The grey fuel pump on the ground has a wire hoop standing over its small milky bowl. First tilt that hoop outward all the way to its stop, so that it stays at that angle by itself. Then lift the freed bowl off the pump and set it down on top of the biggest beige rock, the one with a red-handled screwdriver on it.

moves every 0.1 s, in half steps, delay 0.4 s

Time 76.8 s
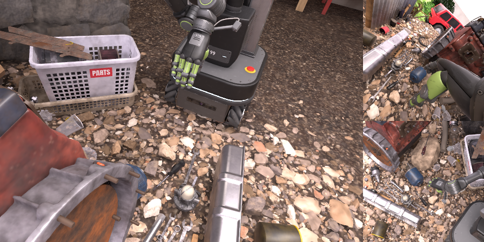C542 R526609419500600500461500408083t516498613i525600610m507602614r489602610l471598591e487561506

hold
R501506492496498499500t500506500i500495502m500494500r500494501l501496502
R503518478490492501500t500512500i500490503m500488500r500489501l501492504
R505532460484486500500i500490503m500488500r500489501
R507546444476482501500t500511500i500490502m500488500r500488500l500493503
R507554432472478500500t500511500i500489502m500488500r500488500l500492503
R507560426470474500500t500511500i500490501m500488500r500488500l500492503
R509560427472470500500t500510500i500491501m500489500r500494500l501493502
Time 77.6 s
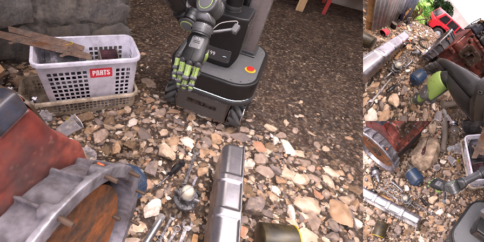C542 R526612416500600496465496407072t516506614i525594612m507594614r489594611l471593593e486562506

R509560429474466501500t500509500i500492501m500495500r500495500l501492502
R509554433478464501500t500503500i500498500m500497500r500497500l500497501
R506552434484462502500t500503500i500497500r500497500l500498501
R506548438488460502500t500504499i499500500m500498500l500498500
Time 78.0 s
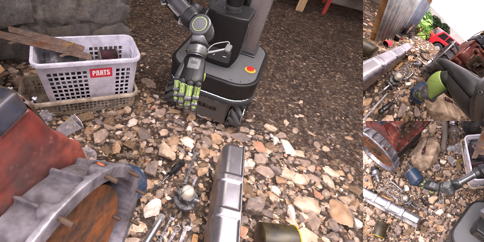C542 R527622402502597478480478404047t516518614i525582614m506580614r489580611l471584597e485565500

R503544442490460503500t501515496i499494500m500495499
R505544446492460501500t500501500i500499500m500499500
R505542446494460501500t501508498i500498500m500498499
R501544442494460503500t500493501i501501500m500502500
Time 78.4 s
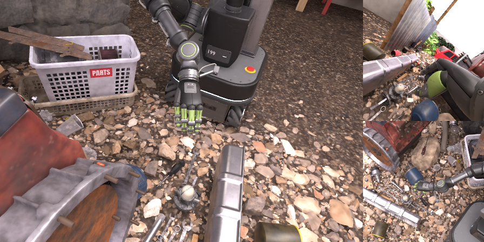C542 R529634388508594467504466406037t516523614i525577614m506576614r489576611l472579598e484573491

R500546439491460505500t500495501
R502562450496466503500
R505574460498474504500i500502500
R506576472498486502500
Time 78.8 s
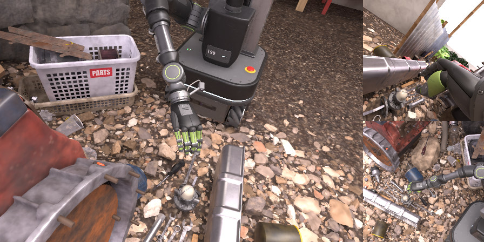C542 R530643378516593466531463412026t517531612i524573614m506573614r489576611l472577598e490576482

R502576482e510572471
R500568488
R501550492
R501530494
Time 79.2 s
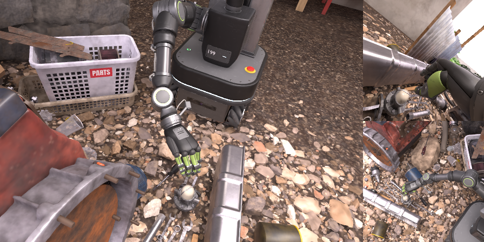C542 R530656368521592468550462422033t516525613i525573614m506575614r489576611l472577598e503585469

hold
hold
R500498500
hold
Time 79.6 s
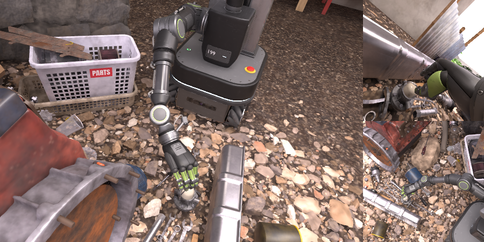C542 R531669366522592468551461423033t516525613i525573614m506575614r489576611l472577598e505597465

R500502500
R500514500
R500526500
R500528500
R500520500498500500500
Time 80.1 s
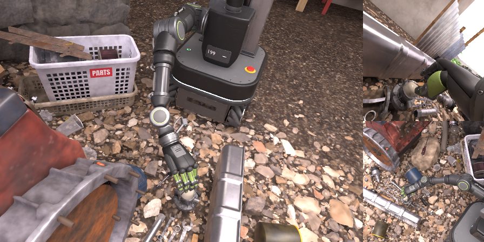C542 R531670366521592468551461423033t516525613i525573614m506575614r489576611l472577598e505599464

R500510500
hold
hold
hold
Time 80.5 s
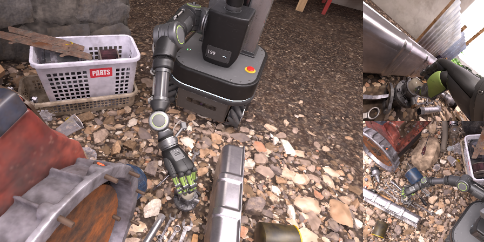C542 R530674366522592468551461423033t516525613i525573614m506575614r489576611l472577598e505602464

hold
hold
R500496500
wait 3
Rt501505500i500494499m500492500
Ri500486498m500490499
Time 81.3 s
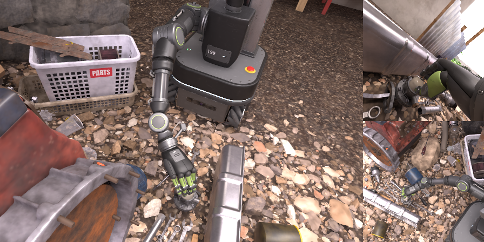C542 R530675366522592467550461423033t516525613i525573614m506575614r489576611l472577598e505604464

Ri500486498m500490499
Rt500502500i500491498m500489497
Ri500493498m500490497
Ri500491497m499490497
Ri499488496m499490497
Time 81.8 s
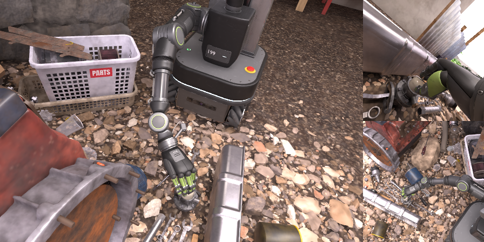C542 R530675366522592467550461423023t517528613i525566613m506569614r489576611l472577598e505603464

Rt500502500i498488495m499491497
Rt500501500i498494497m500491496
Ri499502500m500495497
Rt500499500i500506502m500499499
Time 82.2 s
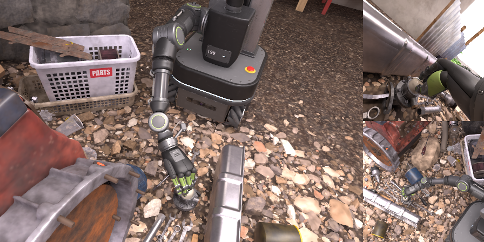C542 R530675365522592467550461423012t517529613i525557611m506559611r489576611l472577598e505603464

Rm500503502
Ri500502501m500506503
Ri501500500m500503502
R495502507i501499499m500501500
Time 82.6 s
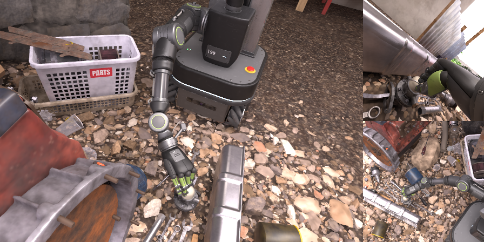C542 R530675366522592467550461423001t517530614i523547607m506548607r489576611l472577598e505604464

R490508517i501498499
R487512523m500498499
R487514521i500499500m500499499
R488516517i499500500m500499500
